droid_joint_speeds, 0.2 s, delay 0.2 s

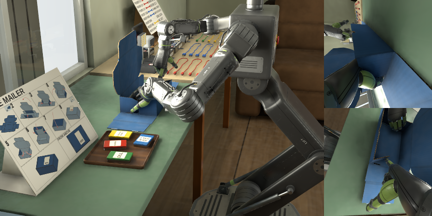R joints 68 44 -73 106 77 -89 -9, 417 -186 84, -19 -46 -87, 32 81 -50, 94, tips 15 -13 123, 25 149 89, 6 43 75, -10 40 66, -21 38 60. L joints 36 51 -61 113 42 -34 -46, 487 127 20, 73 3 -69, 1 100 5, 0, tips 16 -40 124, 20 -53 125, 4 -51 125, -12 -50 120, -27 -49 109. Torso joints 355. Base. Camera -142 1770 727, 27 -89 -37, -96 -29 -1

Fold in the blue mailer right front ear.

[-0.02, -0.12, -0.04, 0.24, -0.03, -0.06, 0.13, 0.03, 0.000, 0.000, 0.000, -0.014, -0.018, 0.031, 0.000, 0.000, 0.000, 0.000, 0.000, 0.000, 0.000, 0.000, 0.000, 0.00, 0.00, 0.00, 0.00, 0.00, 0.00, 0.00, 1.00, 0.000, 0.000, 0.000, 0.000, 0.000, 0.000, 0.000, 0.000, 0.000, 0.000, 0.000, 0.000, 0.000, 0.000, 0.000, 0.000, 0.000, 0.000, 0.00]
